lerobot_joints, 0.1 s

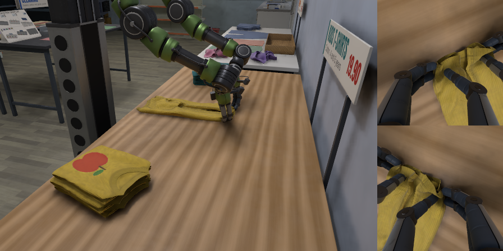R joints -4 27 39 52 -85 48, 570 -57 22, 9 29 -95, 48 -85 -21, 8, tips 0 -12 146, 12 12 147, -12 14 146. L joints -6 29 37 50 -84 50, 577 53 21, 9 -24 -97, -48 -86 16, 16, tips 0 16 145, 12 -15 147, -12 -19 146. Torso joints 768. Base. Camera 735 -1097 504, -26 85 -45, 95 30 0
{"right_j1.pos": -4.5, "right_j2.pos": 27.0, "right_j3.pos": 39.3, "right_j4.pos": 51.8, "right_j5.pos": -85.5, "right_j6.pos": 47.8, "right_grip.pos": 6, "right_thumb_x.pos": 0.0, "right_thumb_y.pos": -11.9, "right_thumb_z.pos": 146.0, "right_index_x.pos": 11.5, "right_index_y.pos": 11.5, "right_index_z.pos": 147.2, "right_middle_x.pos": -11.5, "right_middle_y.pos": 14.2, "right_middle_z.pos": 146.1, "left_j1.pos": -6.1, "left_j2.pos": 28.8, "left_j3.pos": 37.4, "left_j4.pos": 49.5, "left_j5.pos": -83.5, "left_j6.pos": 49.8, "left_grip.pos": 13, "left_thumb_x.pos": 0.0, "left_thumb_y.pos": 16.0, "left_thumb_z.pos": 145.4, "left_index_x.pos": 11.5, "left_index_y.pos": -15.3, "left_index_z.pos": 146.5, "left_middle_x.pos": -11.5, "left_middle_y.pos": -18.6, "left_middle_z.pos": 145.7, "t1.pos": 767.7, "forward.pos": 0.0, "left.pos": 0.0, "turn_left.pos": 0.0}

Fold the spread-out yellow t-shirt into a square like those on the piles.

{"right_j1.pos": -4.9, "right_j2.pos": 26.5, "right_j3.pos": 39.7, "right_j4.pos": 52.1, "right_j5.pos": -85.3, "right_j6.pos": 48.0, "right_grip.pos": 0, "right_thumb_x.pos": 0.0, "right_thumb_y.pos": -6.0, "right_thumb_z.pos": 145.5, "right_index_x.pos": 11.5, "right_index_y.pos": 5.0, "right_index_z.pos": 146.7, "right_middle_x.pos": -11.5, "right_middle_y.pos": 10.2, "right_middle_z.pos": 146.6, "left_j1.pos": -6.6, "left_j2.pos": 28.3, "left_j3.pos": 37.6, "left_j4.pos": 50.0, "left_j5.pos": -83.3, "left_j6.pos": 50.0, "left_grip.pos": 6, "left_thumb_x.pos": 0.0, "left_thumb_y.pos": 11.0, "left_thumb_z.pos": 145.4, "left_index_x.pos": 11.5, "left_index_y.pos": -10.3, "left_index_z.pos": 146.5, "left_middle_x.pos": -11.5, "left_middle_y.pos": -15.6, "left_middle_z.pos": 146.7, "t1.pos": 767.4, "forward.pos": -0.2, "left.pos": 0.0, "turn_left.pos": 0.0}
